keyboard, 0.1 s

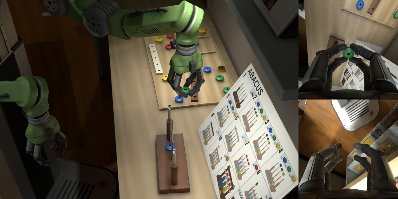R -338 918 800, 0 100 0, 69 0 72, 30, tips 18 -23 146, 18 23 147, -18 23 147, -18 -23 147. L 82 795 939, 1 100 1, 93 -1 38, 6, tips 20 11 145, 18 -11 145, -18 -8 144, -18 10 145. Base. Camera 982, -2 66 75, 100 4 0

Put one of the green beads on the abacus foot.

L> a10 r3 s26 x6
